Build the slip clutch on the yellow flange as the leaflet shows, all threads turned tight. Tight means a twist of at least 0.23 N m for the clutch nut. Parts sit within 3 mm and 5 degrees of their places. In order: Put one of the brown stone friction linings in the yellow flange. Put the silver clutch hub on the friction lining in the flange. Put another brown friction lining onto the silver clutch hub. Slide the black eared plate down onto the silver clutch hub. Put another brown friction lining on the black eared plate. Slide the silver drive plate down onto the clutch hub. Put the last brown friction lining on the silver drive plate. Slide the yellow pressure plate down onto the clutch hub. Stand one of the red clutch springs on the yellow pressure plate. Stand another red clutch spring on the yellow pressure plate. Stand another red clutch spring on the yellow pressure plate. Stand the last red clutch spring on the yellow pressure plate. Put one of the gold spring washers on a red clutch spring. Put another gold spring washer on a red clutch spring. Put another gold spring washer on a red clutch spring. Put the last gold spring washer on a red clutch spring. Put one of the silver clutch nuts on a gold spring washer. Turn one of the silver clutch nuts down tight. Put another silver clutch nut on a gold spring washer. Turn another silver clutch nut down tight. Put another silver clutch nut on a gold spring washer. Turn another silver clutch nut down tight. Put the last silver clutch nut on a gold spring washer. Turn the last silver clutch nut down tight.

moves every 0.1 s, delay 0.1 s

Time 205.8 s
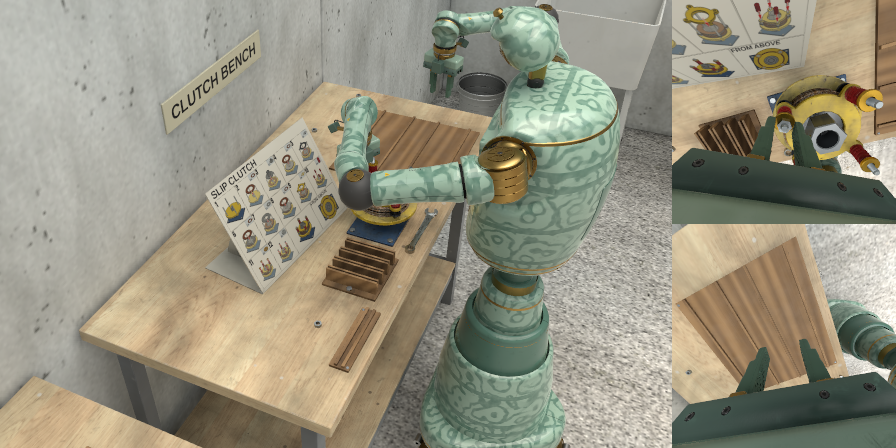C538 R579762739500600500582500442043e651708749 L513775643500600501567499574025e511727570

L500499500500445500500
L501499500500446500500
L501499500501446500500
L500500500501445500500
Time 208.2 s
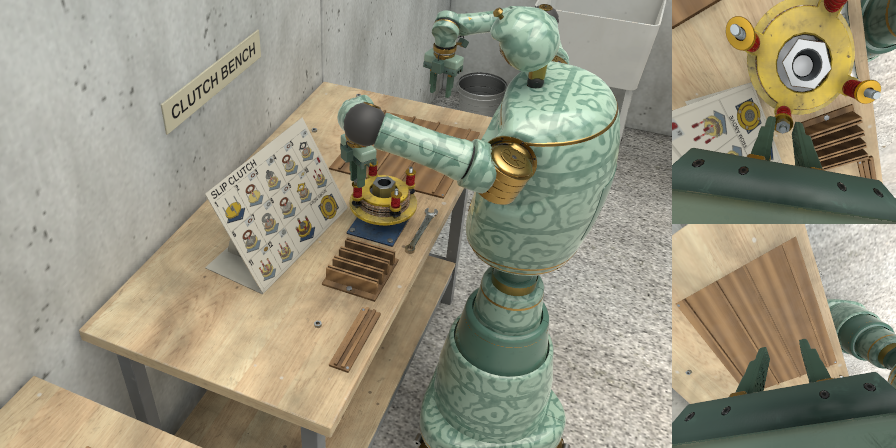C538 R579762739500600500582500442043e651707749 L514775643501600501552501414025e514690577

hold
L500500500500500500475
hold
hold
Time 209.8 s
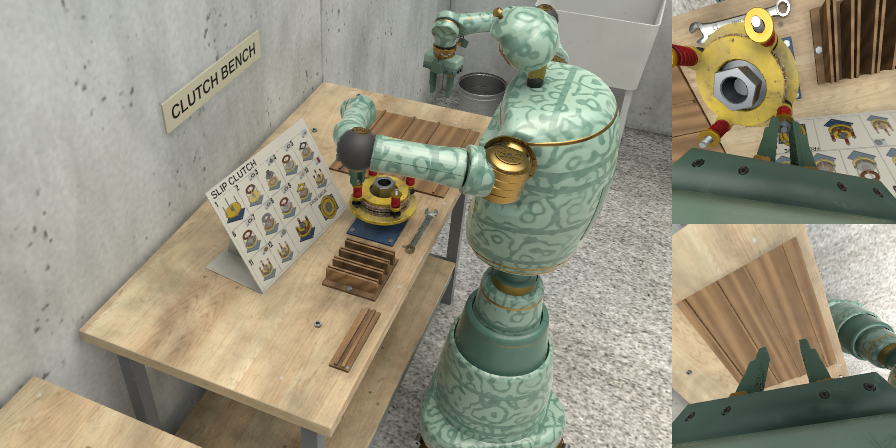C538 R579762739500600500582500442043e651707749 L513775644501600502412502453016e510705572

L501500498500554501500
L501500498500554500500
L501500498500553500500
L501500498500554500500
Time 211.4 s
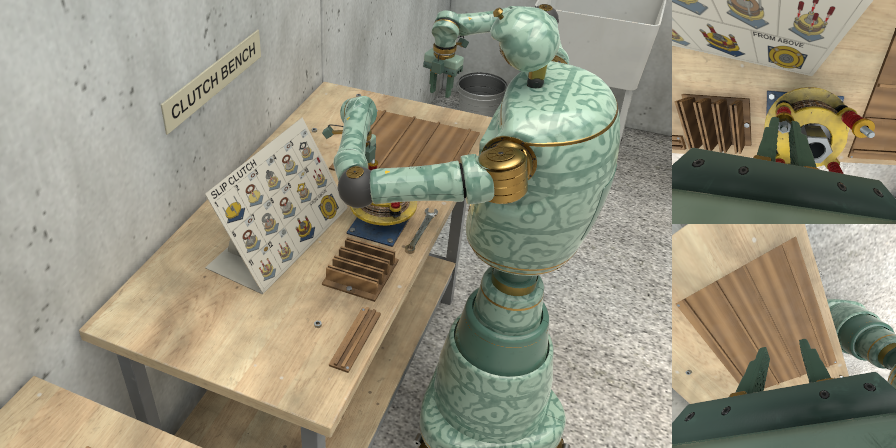C538 R579762739500600500582500442043e651708749 L513775643501600502560498580016e511728570

hold
hold
hold
L500500499500506500500
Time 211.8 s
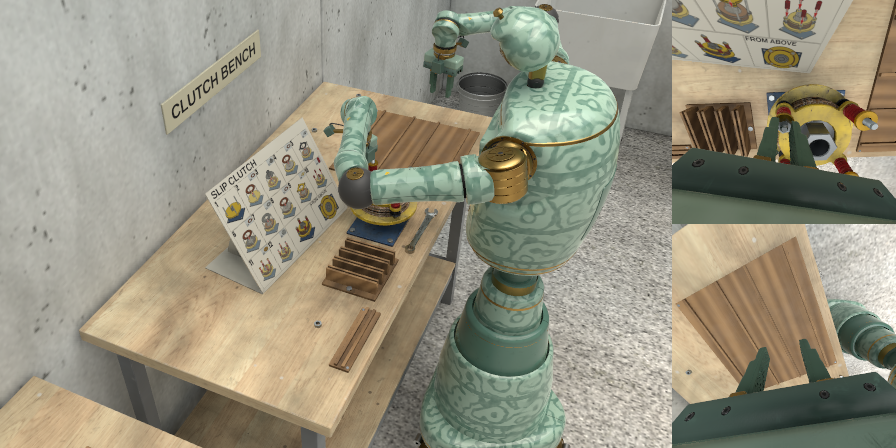C538 R579762739500600500582500442043e651708749 L513775643501600502563498577016e511728570

L500500499500512500500
L500500499500514500500
L500500499499513500500
hold
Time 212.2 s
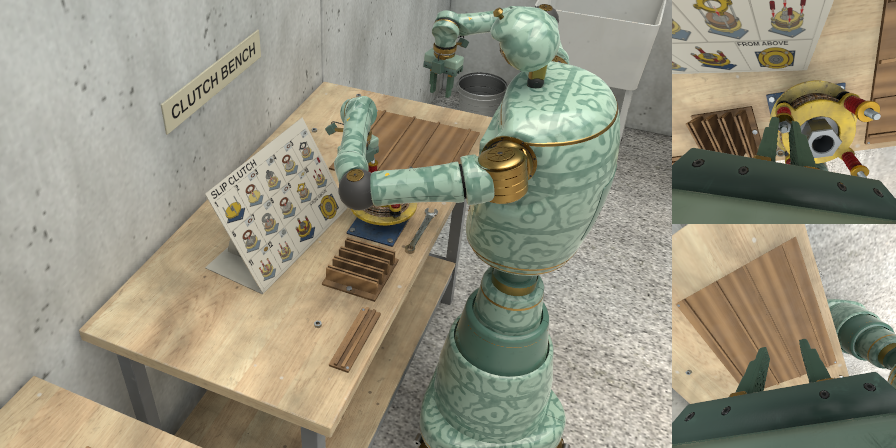C538 R579762739500600500582500442043e651708749 L513775643501600502575498566016e511729570

hold
L500500499500502500500
hold
hold
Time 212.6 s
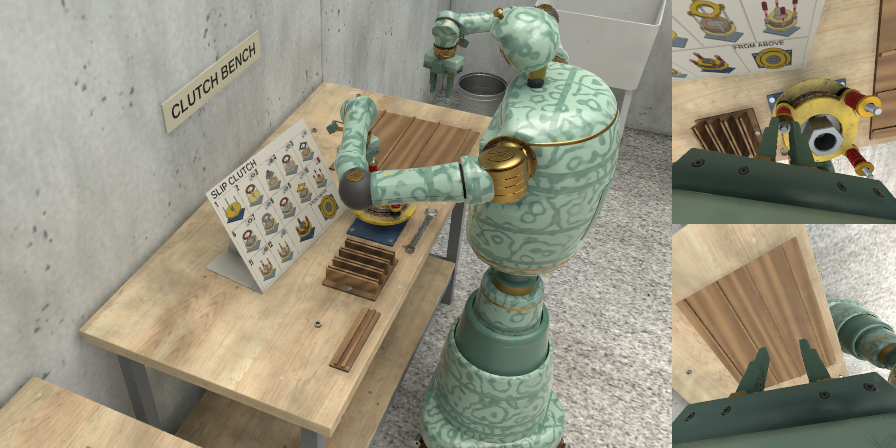C538 R579762739500600500582500442043e651708749 L513775643501600501577498564016e511729570

L500500499500506500500
L500500499500512500500
L500500499500514500500
L500500499500513501500
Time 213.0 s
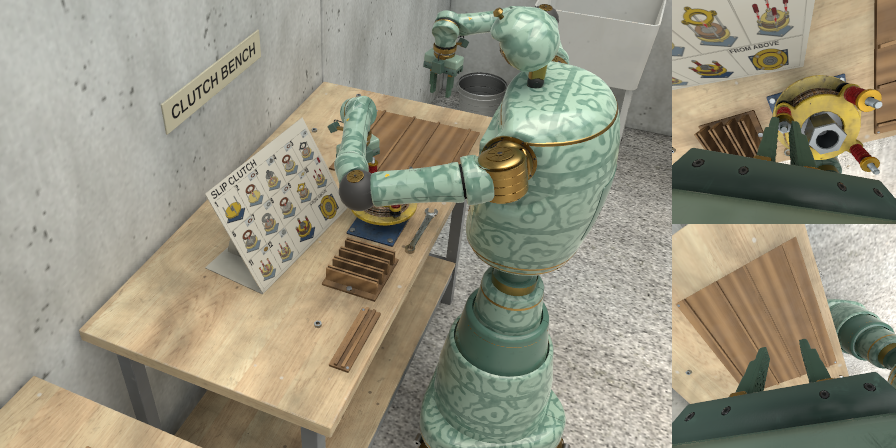C538 R579762739500600500582500442043e651708749 L513775643501600501584498555016e512730570

L500500499500509501500
hold
hold
L500500499500502500511
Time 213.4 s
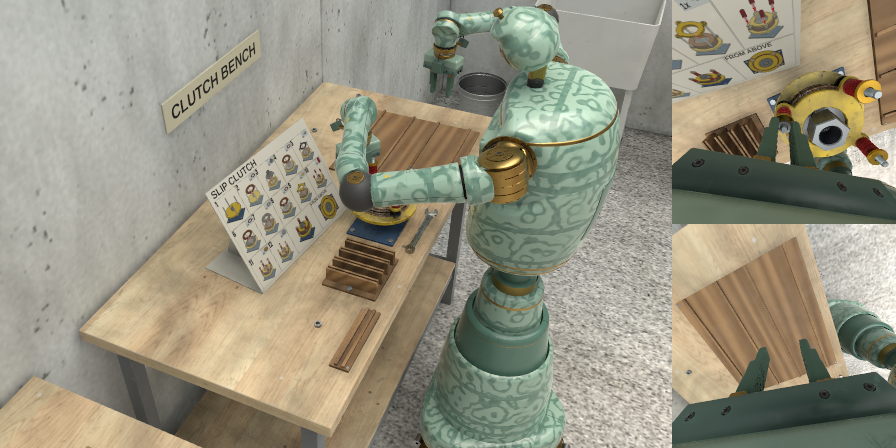C538 R579762739500600500582500442043e651708749 L513775643501600501587499549016e512730570

hold
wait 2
L501499500
hold
hold
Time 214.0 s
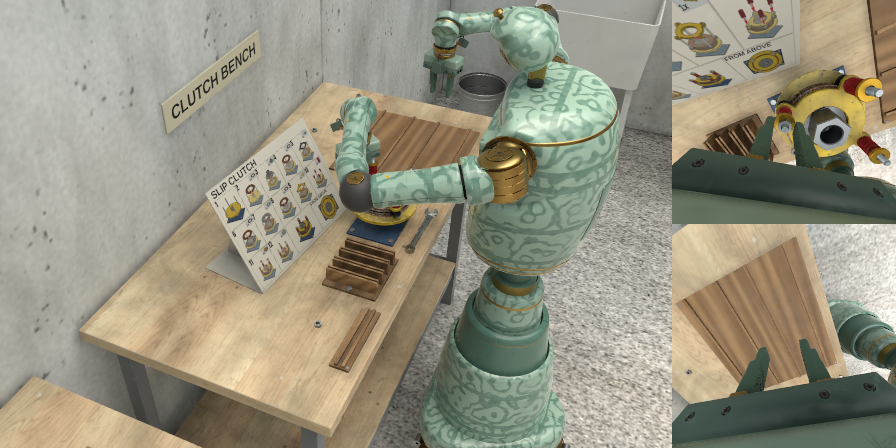C538 R579762739500600500582500442043e651708749 L513775643501600501588499548027e512731570

L500494500500499500500
L500488500500498500503
L500482498500498500500
L500479495500496500500
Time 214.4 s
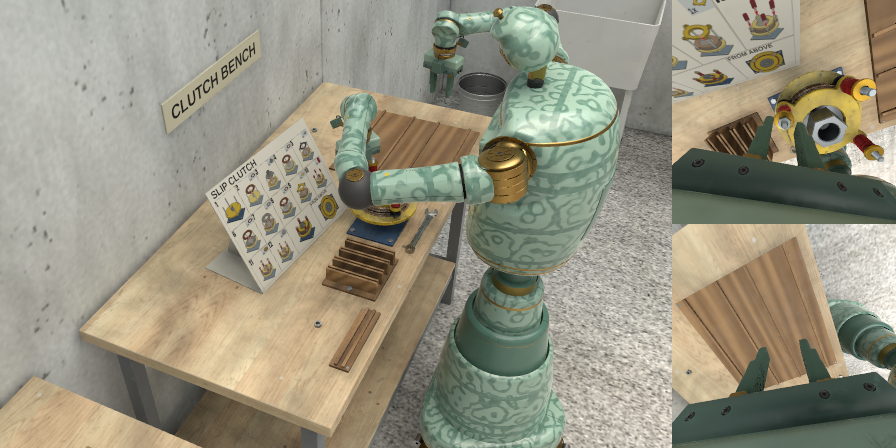C538 R579762739500600500582500442043e651708749 L513771643501600501587499549030e511727570

L498485489500491500500
L495493482500485500500
L493497474500479500500
L491498468500474500500
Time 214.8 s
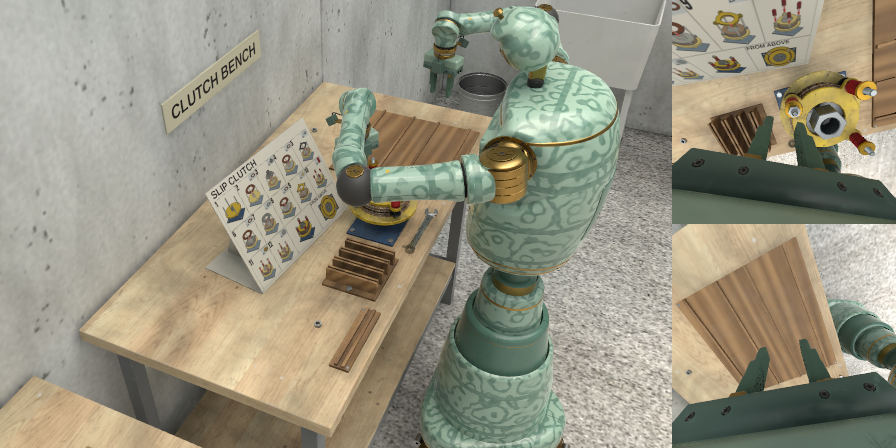C538 R579762739500600500582500442043e651708749 L511767636500600502575499566030e510722563

L490502462500469500500
L489506457500464500500
L488513455500462500500
L488517456500461499500
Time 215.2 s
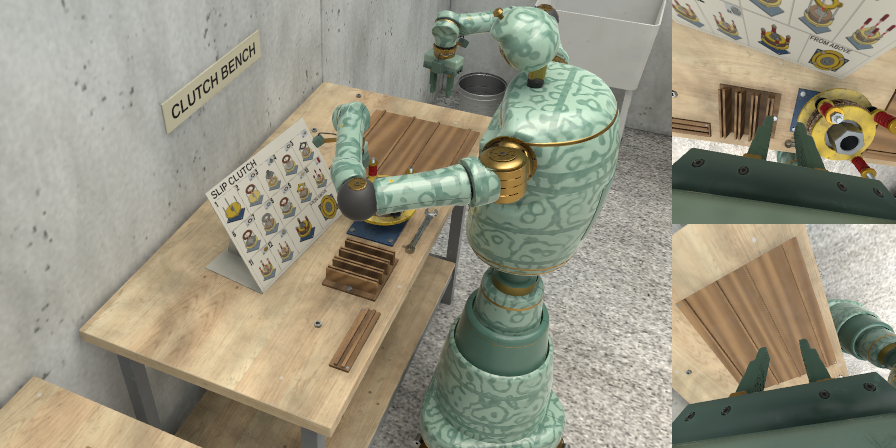C538 R579762739500600500582500442043e651708749 L506770618500600502533498594030e512720545

L489520456500461499500
L489520456499461500500
L489520456499461500500
L488520456500460500500
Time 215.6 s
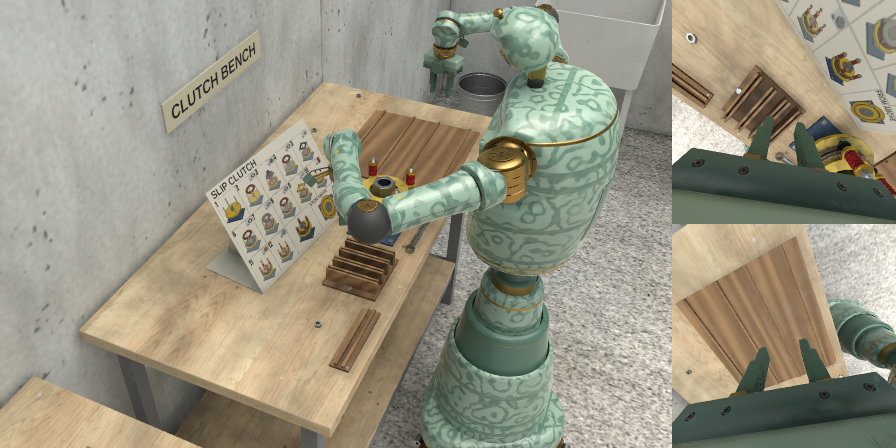C538 R579762739500600500582500442043e651708749 L501779600500600501476499597030e518722528

L488520456500461500500
L489520455500461500500
L489520456500461500500
L488520456500460500500
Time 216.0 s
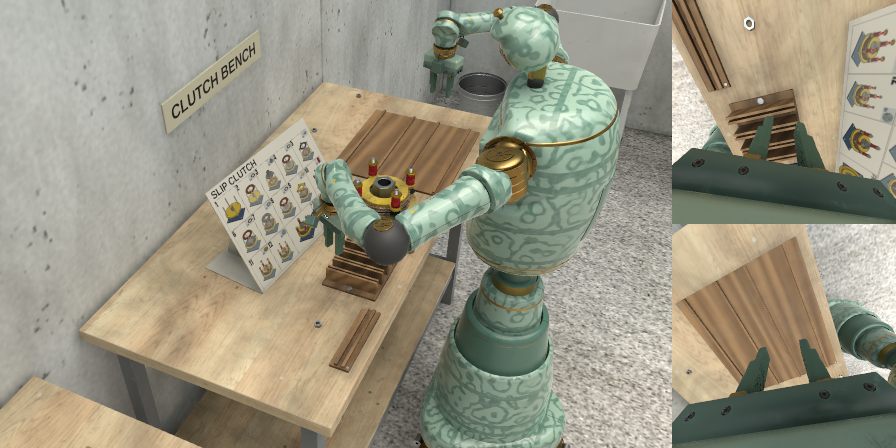C538 R579762739500600500582500442043e651708749 L495787581500600502426498567030e526723515

L488520456500461500500
L488519456500462500500
L489519458500463500500
L489518460499464500500
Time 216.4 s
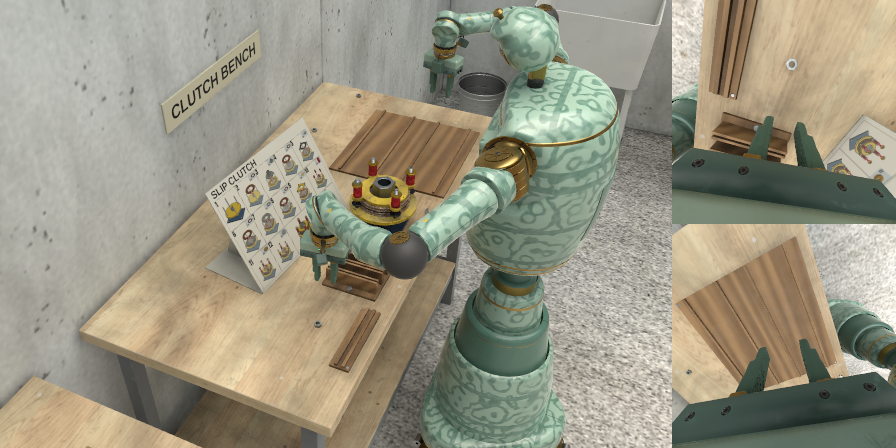C538 R579762739500600500582500442043e651708749 L490796563499600502401499516030e534723506

L491515466499469500500
L493513471500474500500
L495515478500481500500
L496516485500487500500
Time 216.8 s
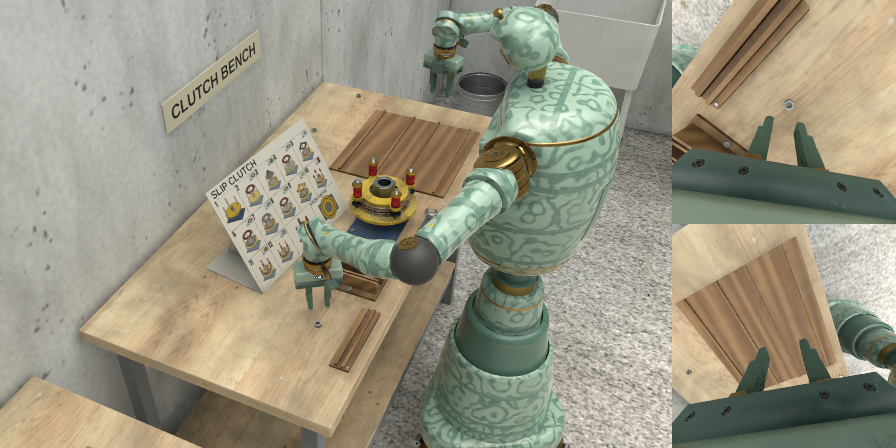C538 R579762739500600500582500442043e651708749 L486802550500600502403500477030e537723503

L498516492500493500500
L499513498
L500507500
hold
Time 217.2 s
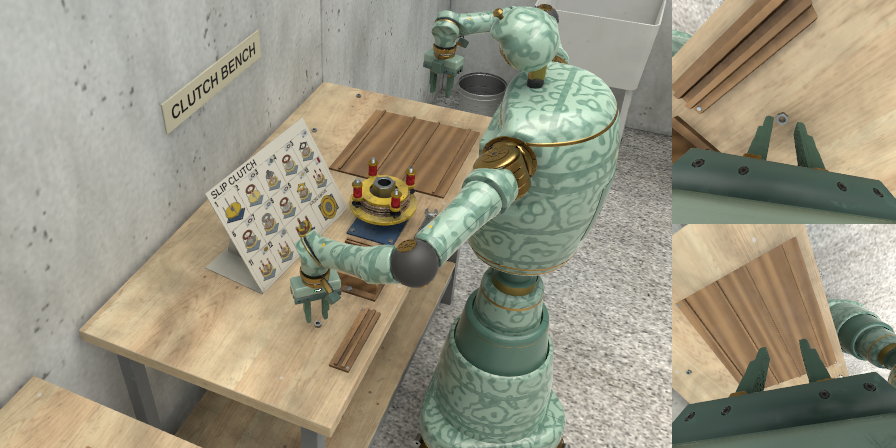C538 R579762739500600500582500442043e651708749 L486808548500600502404500471030e536725504

hold
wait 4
L501503500
L501506500500499500500
L501509500
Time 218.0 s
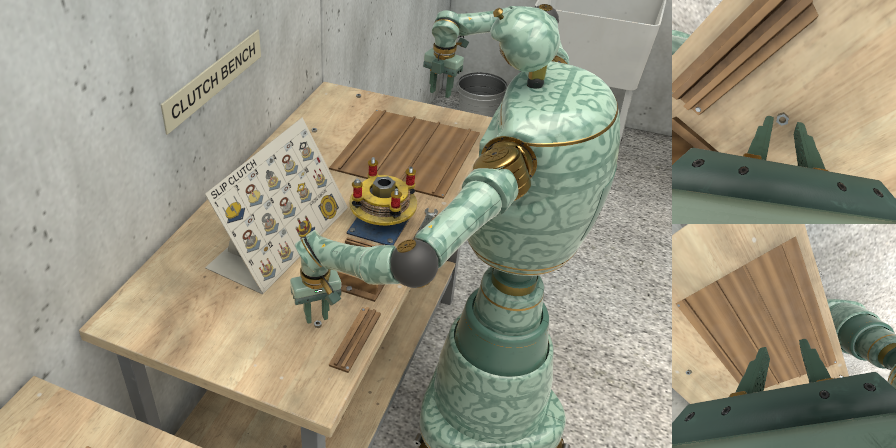C538 R579762739500600500582500442043e651708749 L486809548500600502404500471030e536725504

L501511501
L501510501
L501507500
L500503500
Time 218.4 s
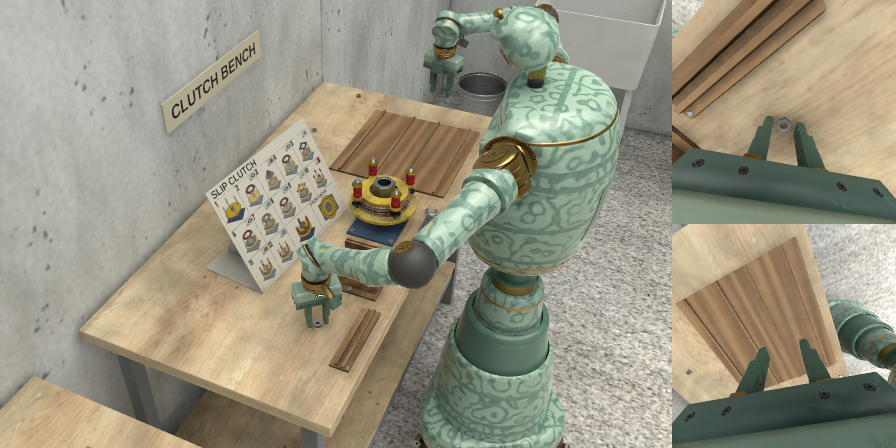C538 R579762739500600500582500442043e651708749 L486813549500600502405500470030e536727505

hold
hold
L500500499500500500470
hold
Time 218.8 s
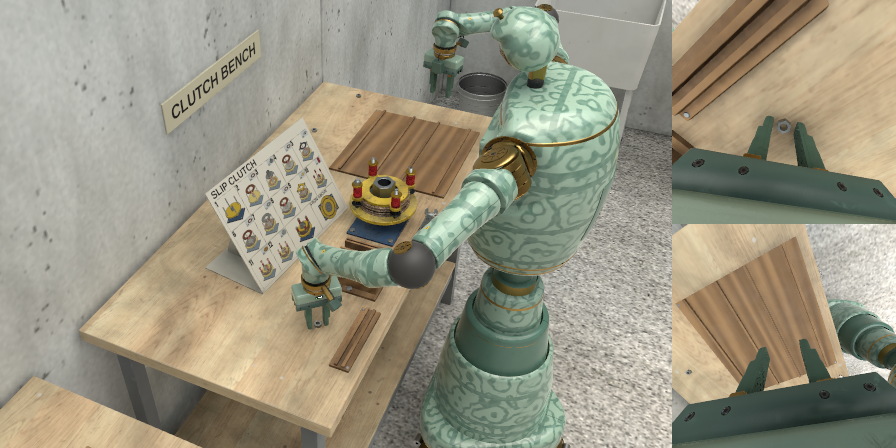C538 R579762739500600500582500442043e651708749 L486814549500600502405500470027e535727505

hold
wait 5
L500494500
L500486500
L502474503500499500500
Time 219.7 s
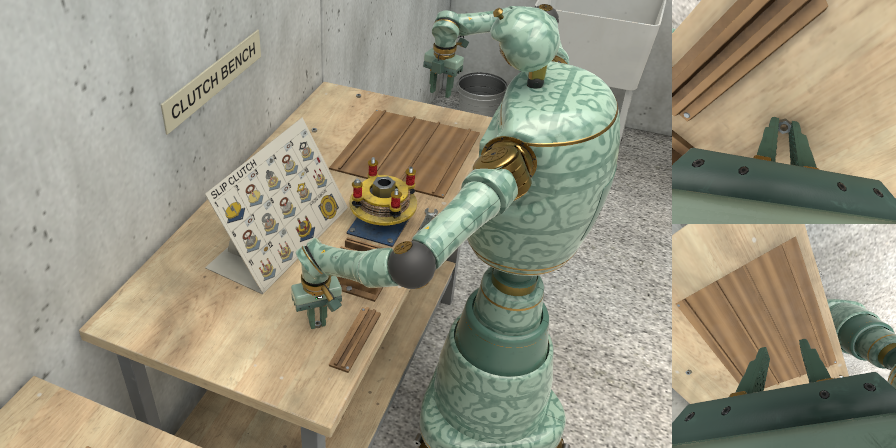C538 R579762739500600500582500442043e651708749 L486812548500600501405500470016e536726504

L504465507500498500500
L510462516500495500500
L516464527500492500500
L520471536500490499500
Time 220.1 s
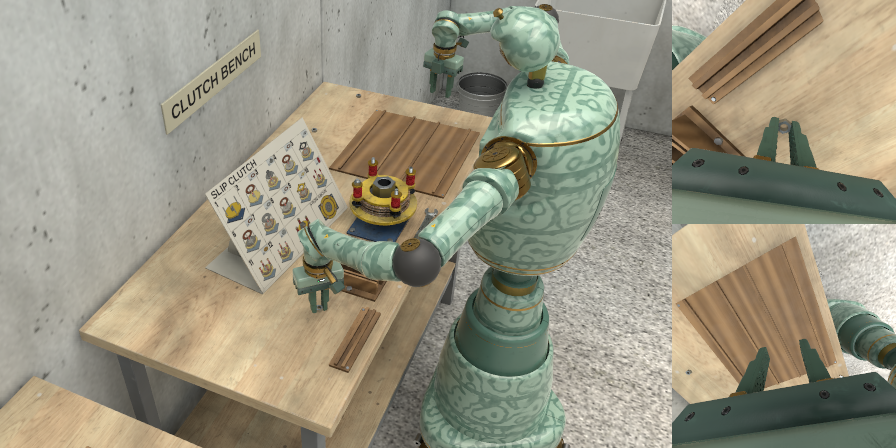C538 R579762739500600500582500442043e651708749 L489798553499600502406499465016e538722502

L523476541500488499500
L525480543500487499500
L526480544500487500500e483498516
L525480544500487500500e480496520
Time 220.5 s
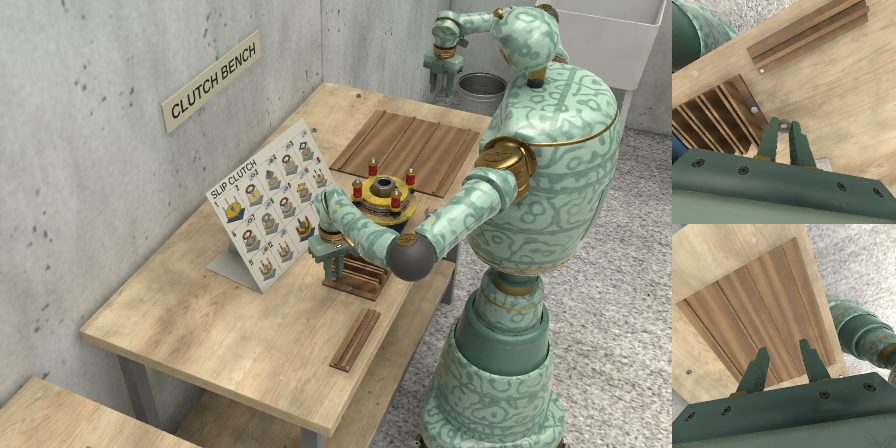C538 R579762739500600500582500442043e651708749 L499788570500600501414500449016e532721507

L525480544500487499500e478494523
L525481543501487499500e478496527
L525480544501487500500e477494531
L526480543500487500500
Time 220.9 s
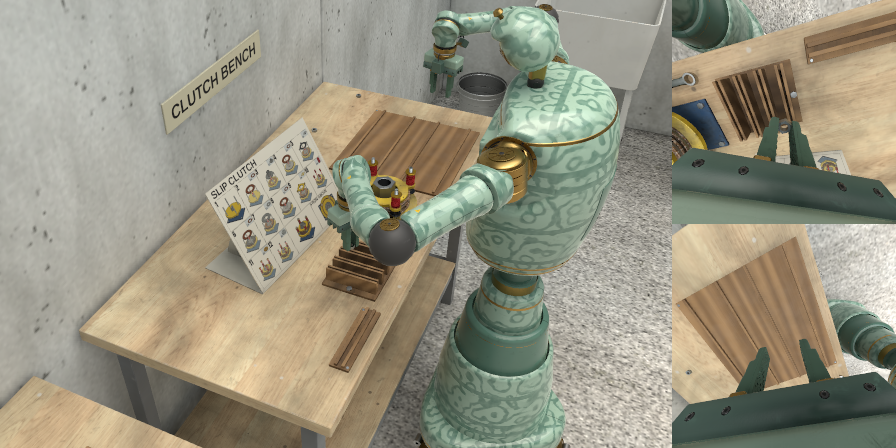C538 R579762739500600500582500442043e651708749 L510780589500600501425500434016e523719519

L526480544500487499500
L526480544500487499500
L525481544501486500500
L526484544501486500500
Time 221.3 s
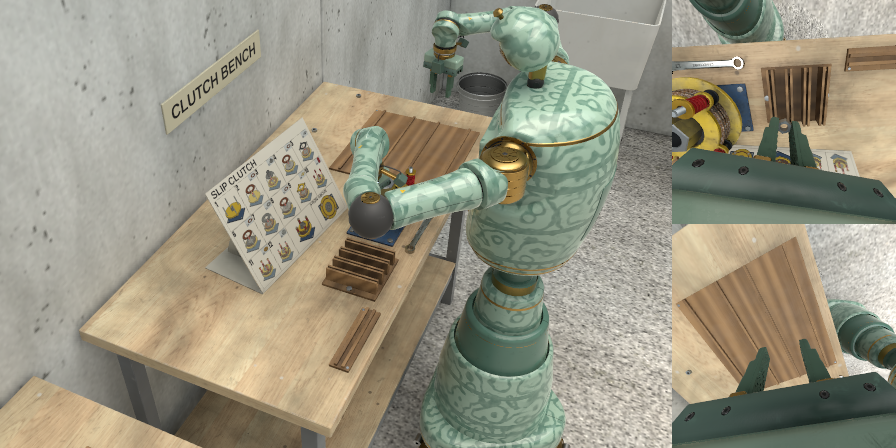C538 R579762739500600500582500442043e651708749 L521771607500600500438500421016e514713537

L527488545501487499500
L526494545501487500500
L526498546501487500500
L527501546500487500500
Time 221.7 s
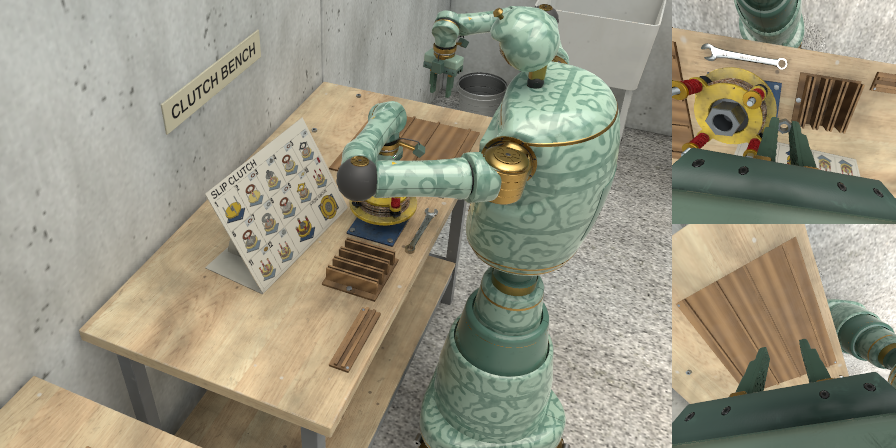C538 R579762739500600500582500442043e651708749 L532767626500600500455500411016e510706560

L527502547501487499500e504497556
L527502547501487499500e508498554
L526502545501488500500e511497550
L522501538501489500500e512499542
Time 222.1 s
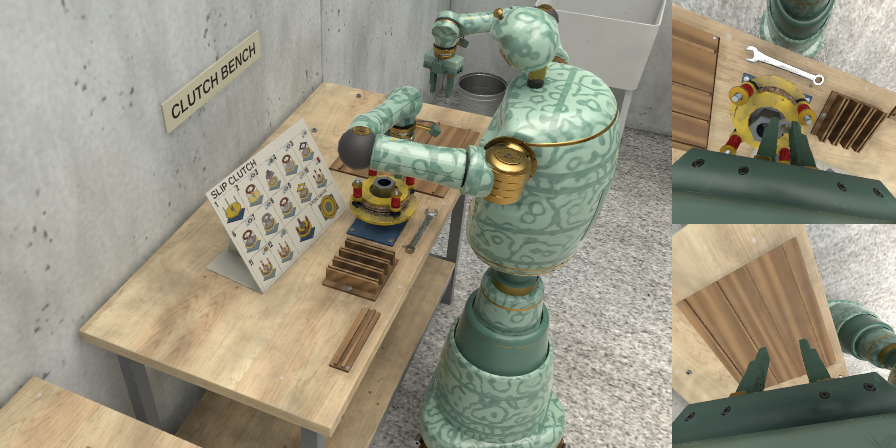C538 R579762739500600500582500442043e651707749 L544768646501600499473500404016e513704584

L517502531501491500500e511500532
L511504520501495500500
L505505509501498500500
L502504503501499500500
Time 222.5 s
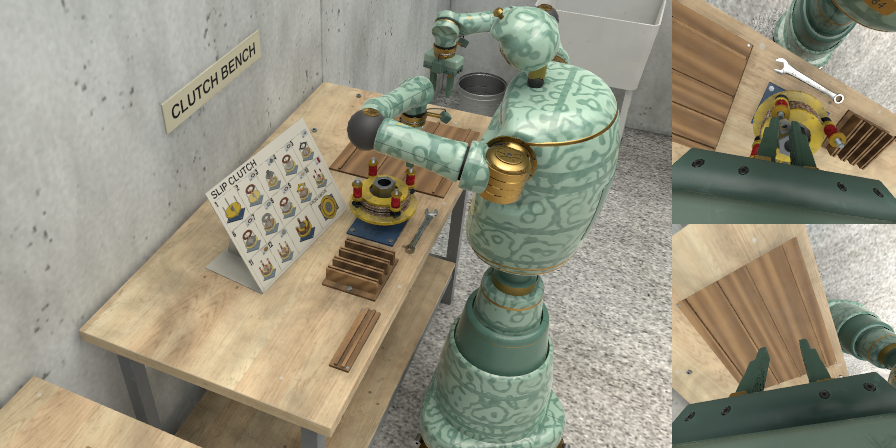C538 R579762739500600500582500442043e651707749 L551769657501600500483500401016e517704594

hold
hold
hold
hold
hold
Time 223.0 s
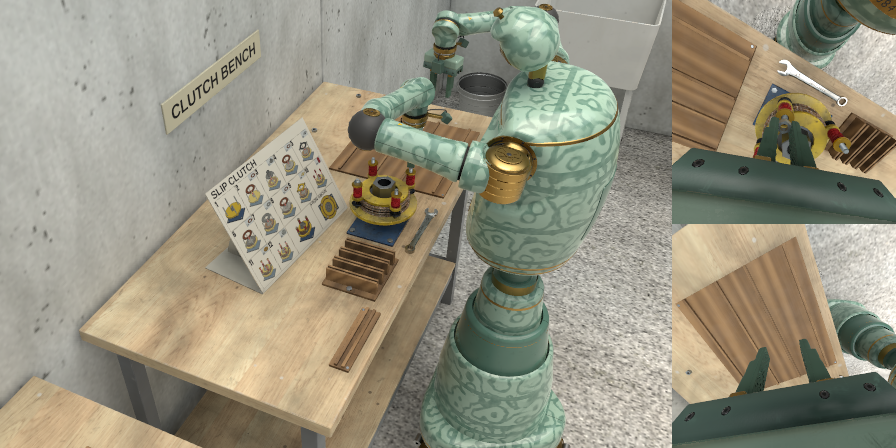C538 R579762739500600500582500442043e651707749 L551770657501600500484500401016e517705594

hold
L500500499
L500502499
L500504499
L500504499
L500504499
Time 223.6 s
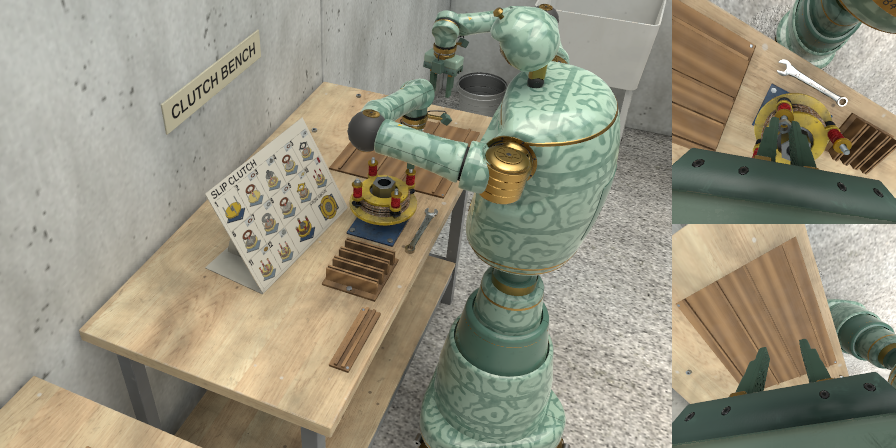C538 R579762739500600500582500442043e651707749 L551771657501600500484500401016e517706594

L500505500
L500504500
L500503500
L501503499501500500500
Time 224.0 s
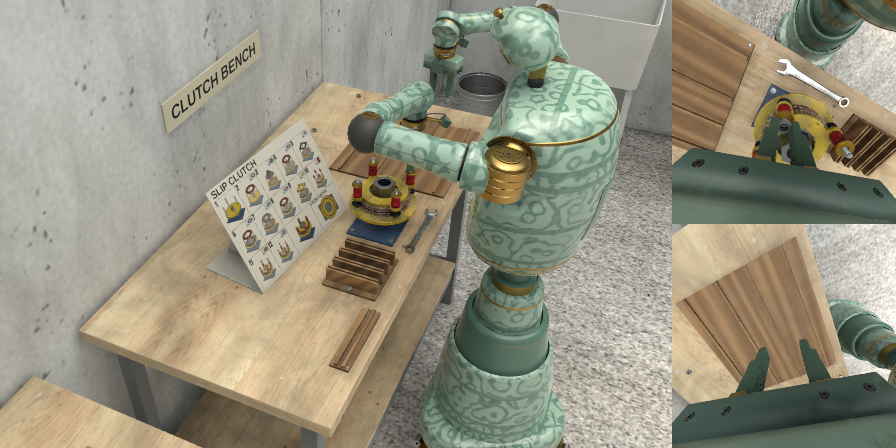C538 R579762739500600500582500442043e651707749 L551773657501600500484500401016e517707594

L501503499
hold
L500500500
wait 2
L500500500500511500500
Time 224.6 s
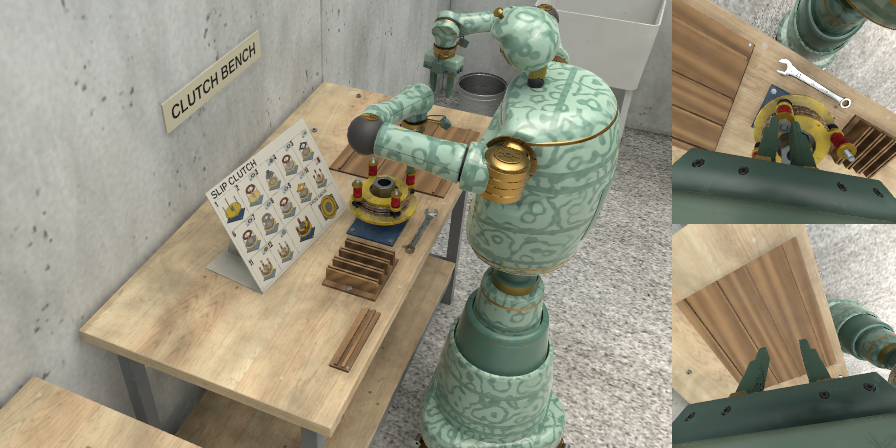C538 R579762739500600500582500442043e651707749 L551774657501600501484501401016e516708594

L500500500500524500500
L500500500500538500500e498516498
L500500500500548500500
L500500500500553500500
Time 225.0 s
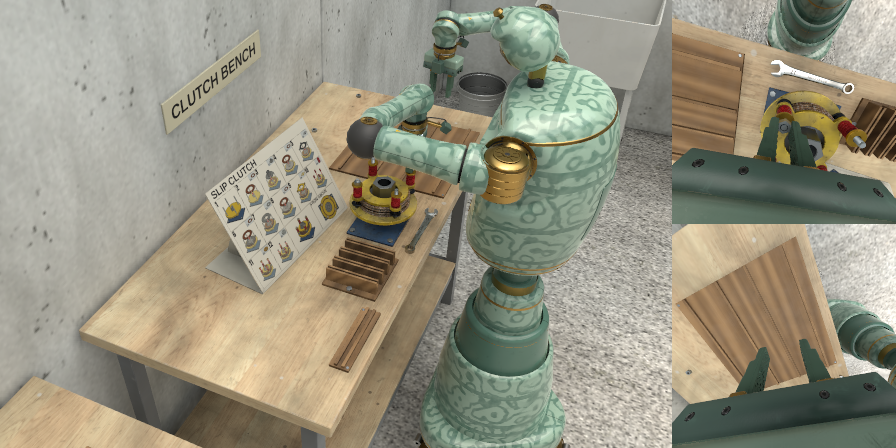C538 R579762739500600500582500442043e651708749 L551774657501600501446501416016e516713593

L500500500500554500500e500522498
L500500499500554500500
L500500499500555500500
L500500499500554500500e502520499
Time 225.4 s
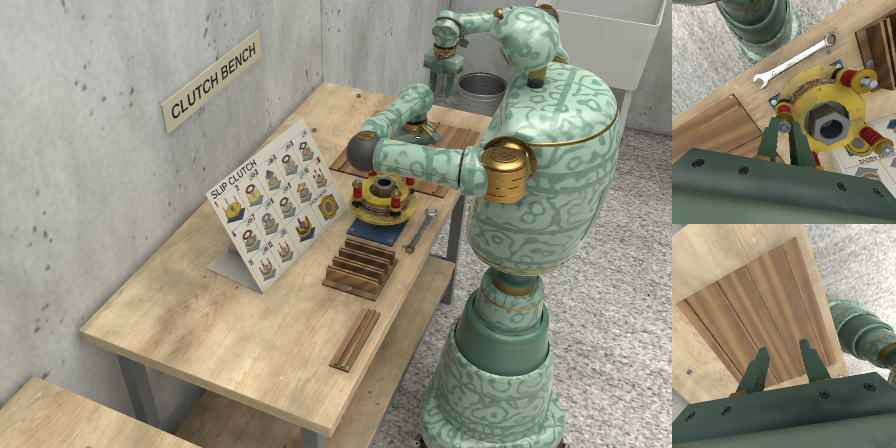C538 R579762739500600500582500442043e651708749 L551774657501600501402502480016e516721592

L501500499500554500500
L501500499500554500500e504521501
L501500499500555500500
L500500499500554500500
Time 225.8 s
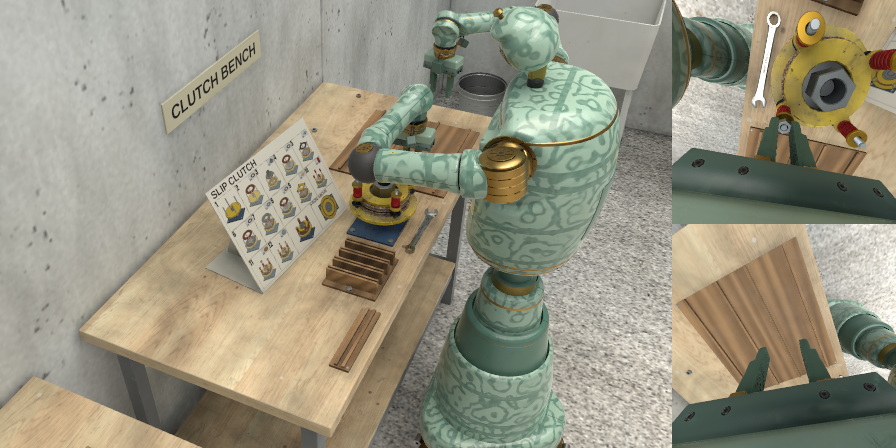C538 R579762739500600500582500442043e651708749 L551774657502600501417501556016e517730593

L500500499500554500500e506520501
L500500499500554500500
L500500499500554500500e507520501
L500500499500554500500
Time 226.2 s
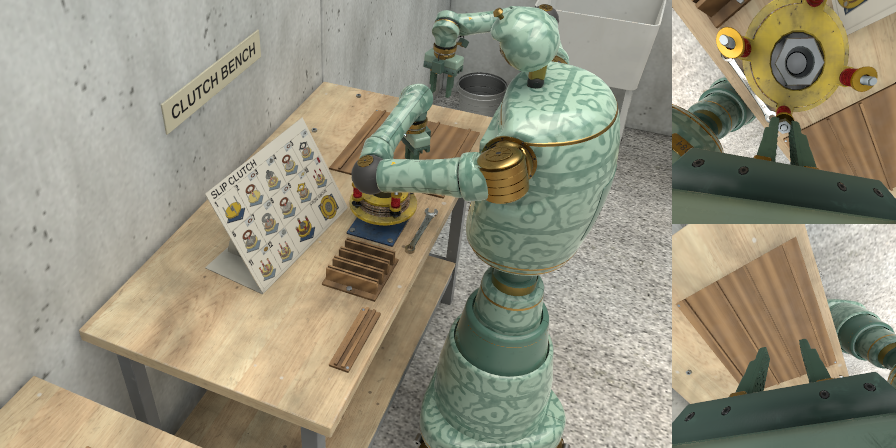C538 R579762739500600500582500442043e651708749 L551774657501600500483500598016e520738593

L500500499500555500500
L500500499501554500500e502506499
L500500499501555500500e500502499
L500500499500555500500e500500499
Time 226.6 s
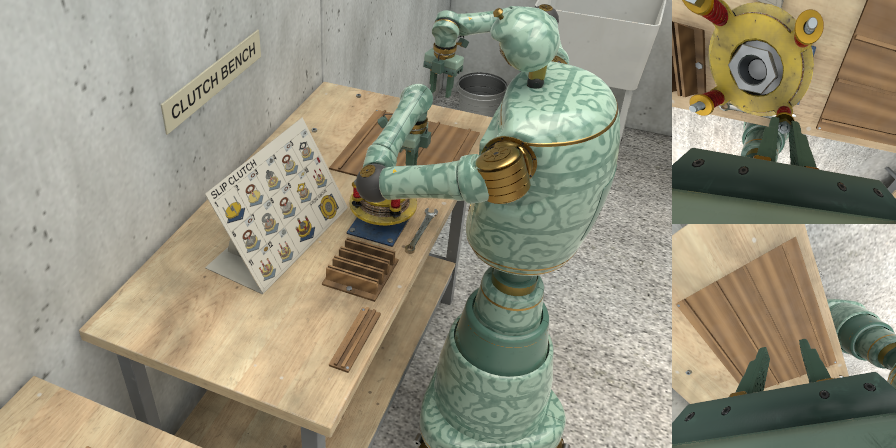C538 R579762739500600500582500442043e651708749 L551775657501600500558499581016e522741593

L500500499500555500500e500500499
L499500499500555500500e499500498
L499501499500554500500e499500499
L500501499500554500500e500502499
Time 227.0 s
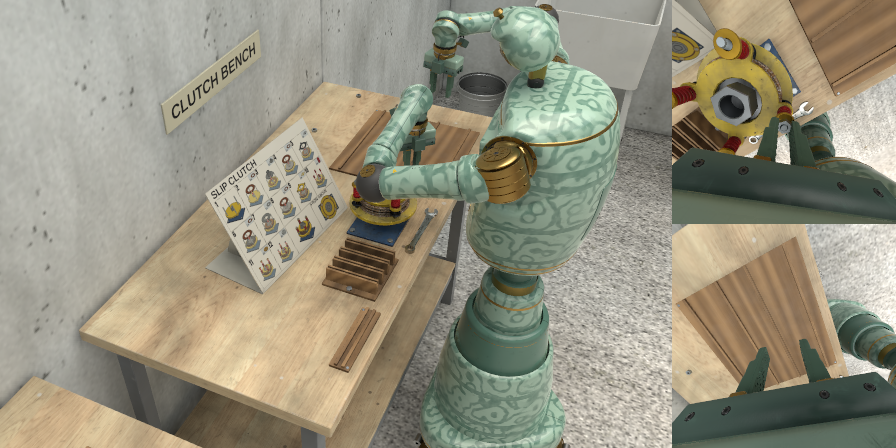C538 R579762739500600500582500442043e651708749 L551775657501600500599499514016e522741593

L500501499500553500500e500502499
L500500499500543499500e499499499
L500500499500531500510
L500500499500517500509
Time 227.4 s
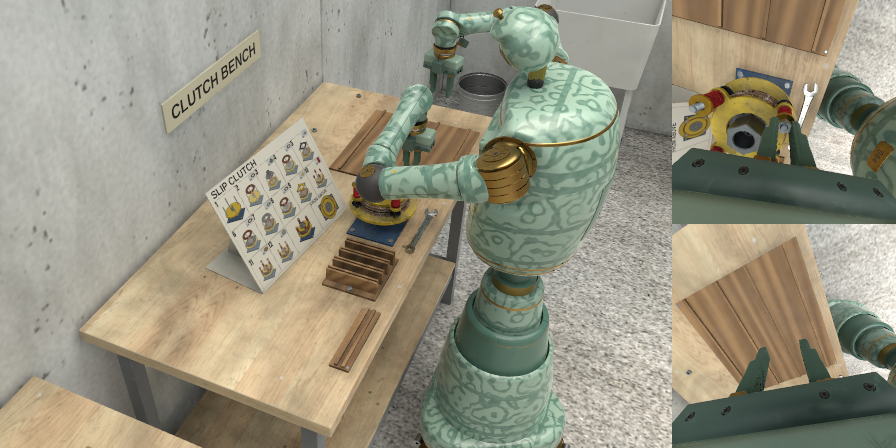C538 R579762739500600500582500442043e651708749 L550775657501600501586499448016e522742593

hold
L500500499
L500500499500498500500
L501500500500489500500
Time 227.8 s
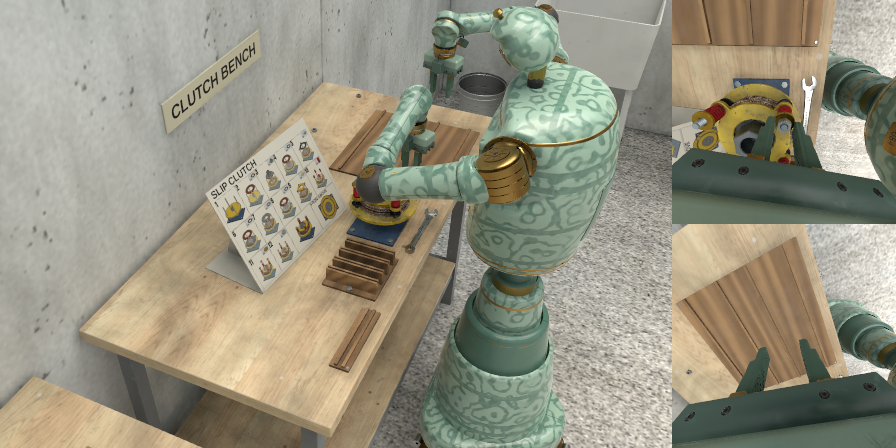C538 R579762739500600500582500442043e651708749 L550775657501600501580500440025e522742593

L500500500500477500500
L500499500500462500500
L500499499500451500500
L500499499500447500500
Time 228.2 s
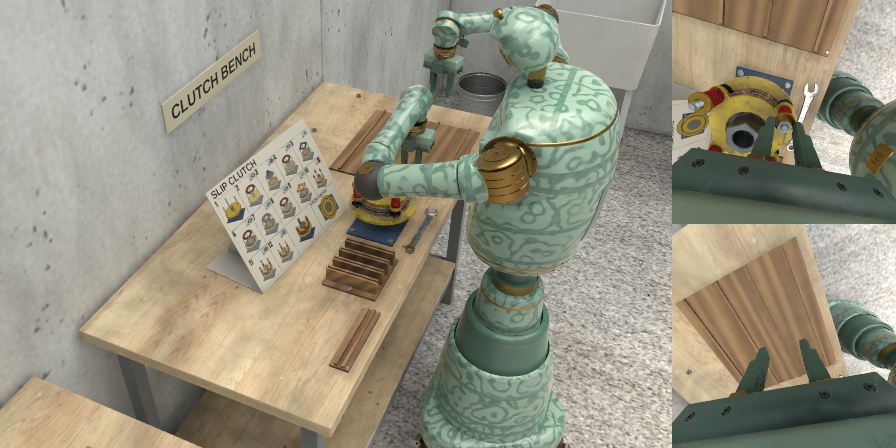C538 R579762739500600500582500442043e651708749 L550775657501600500598499478025e519736593

L500500500500446500500
L500500500500446500500e495483499
L500499500500445500500
L500499499500445500500
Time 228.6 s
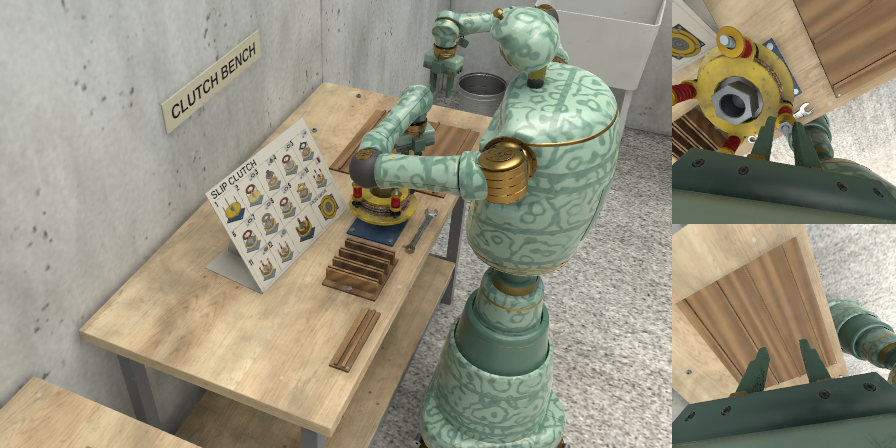C538 R579762739500600500582500442043e651708749 L550775657501600500584499554025e517728592

L500499499500445500500
L501499499500446500500e498482500
L501499500500445500500
L500499500500445500500
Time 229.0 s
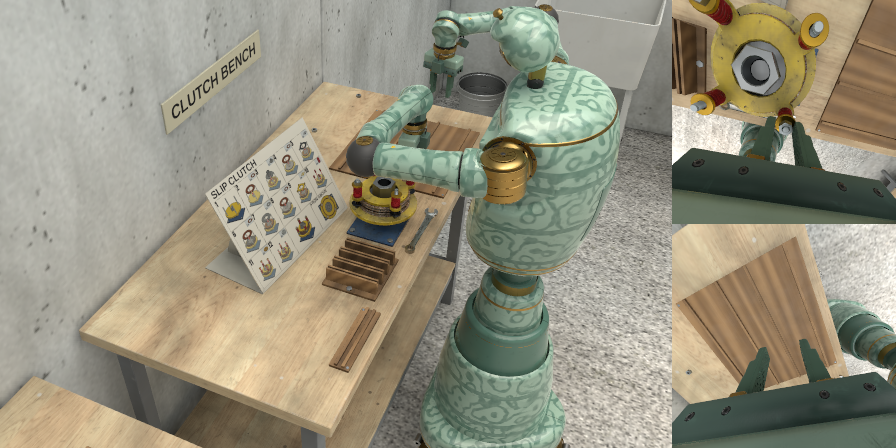C538 R579762739500600500582500442043e651708749 L550775657501600500519499598025e516719592

L500499500500445500500
L500499500500446500500
L500499500500445500500e501482502
L500499500500445500500
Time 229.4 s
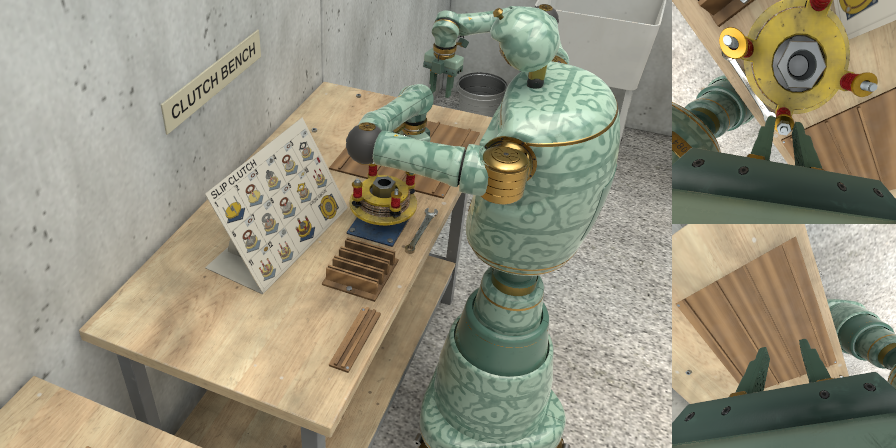C538 R579762739500600500582500442043e651708749 L550775657501600500442500582025e516710593

L501499499500445500500
L501499499500445500500
L501499500500446500500
L500499500500446500500
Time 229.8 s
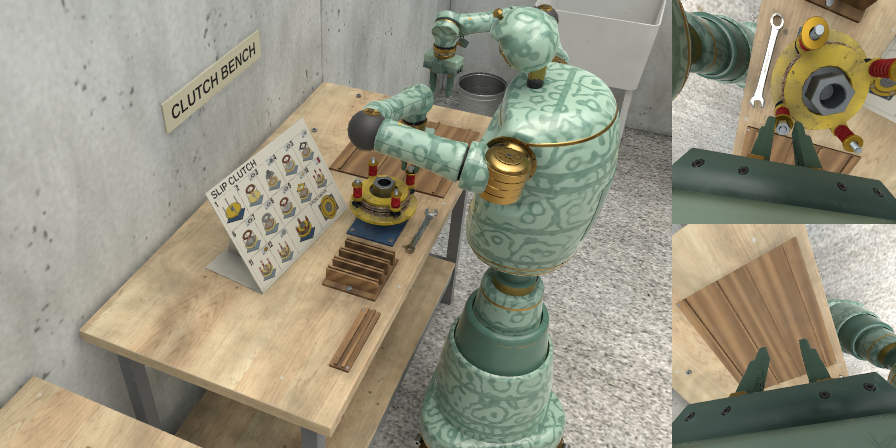C538 R579762739500600500582500442043e651708749 L551775657501600500401501515025e518701595

L500499500500445500500
L500499499500445500500
L500499499500445500500e507482504
L500499500500445500500
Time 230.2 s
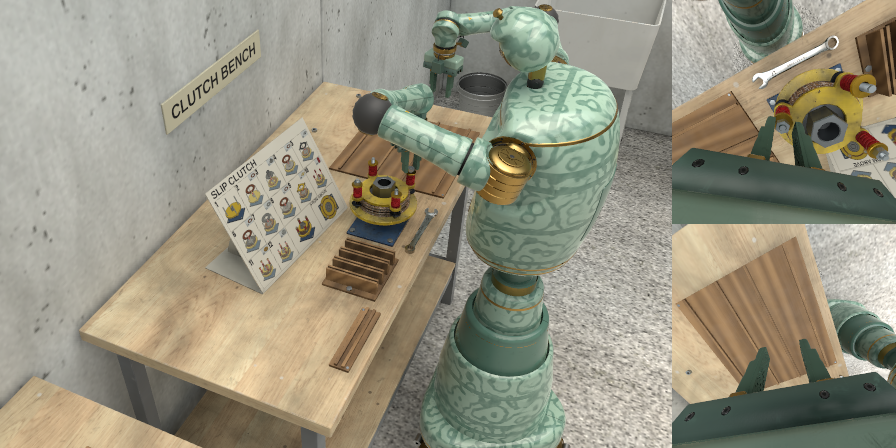C538 R579762739500600500582500442043e651708749 L551774657501600500421501439025e521693596

L500499500501447500500
L500500500501456500500
L501499500500469500500
L501499499500483500500
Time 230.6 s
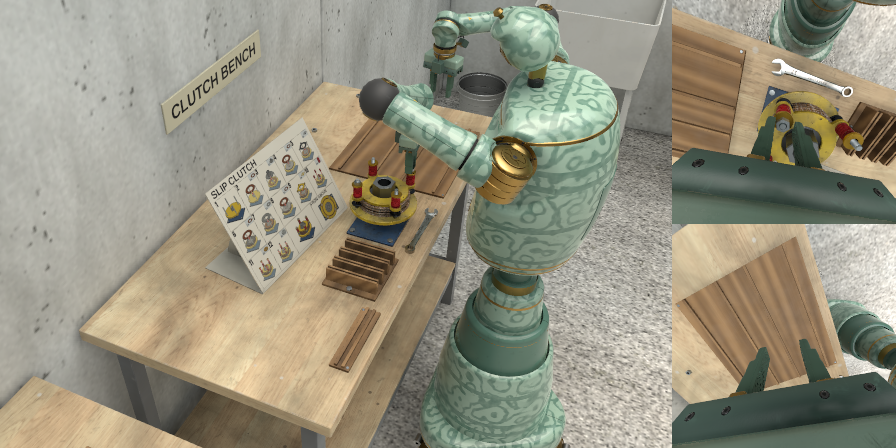C538 R579762739500600500582500442043e651707749 L551775657501600501479501402025e524686598

L500499499500494500500
hold
L500500500
L500500500500501500475
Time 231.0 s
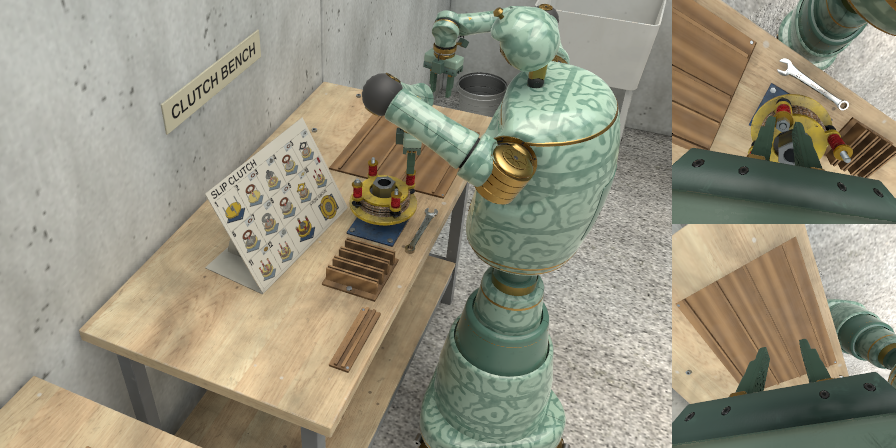C538 R579762739500600500582500442043e651707749 L551774657501600501488501401025e525685598

hold
L500500499500500500500
hold
L500500498500502500500
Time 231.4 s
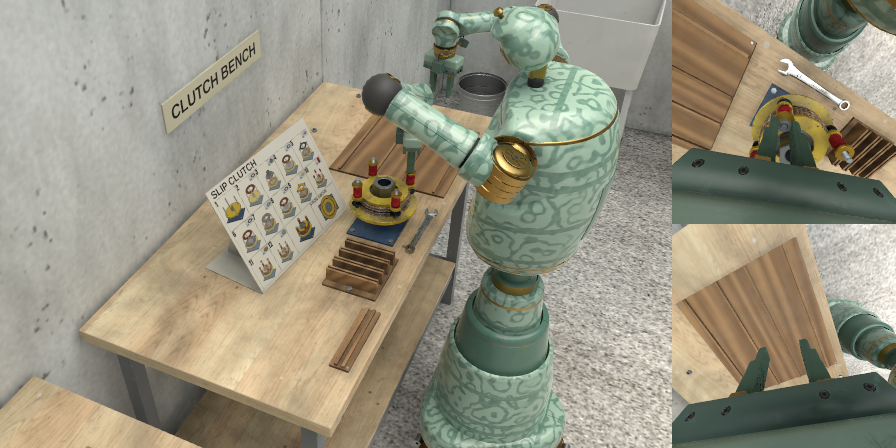C538 R579762739500600500582500442043e651707749 L551774657501600501488501401016e524685598

L500500498500511500500
L500500498500523500500
L500500498500538500500
L500500498500549500500
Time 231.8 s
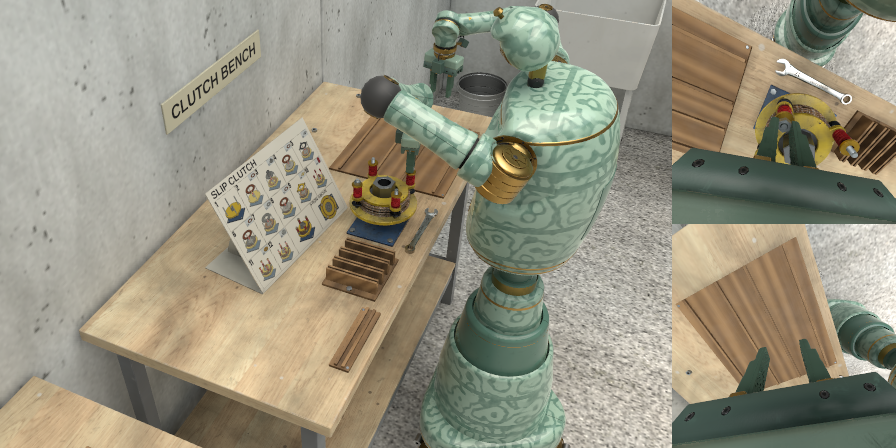C538 R579762739500600500582500442043e651707749 L551774657501600501466501406016e522689597

L500500498500555500500
L500500498500556500500
L500500497500556500500
L500500497500555500500
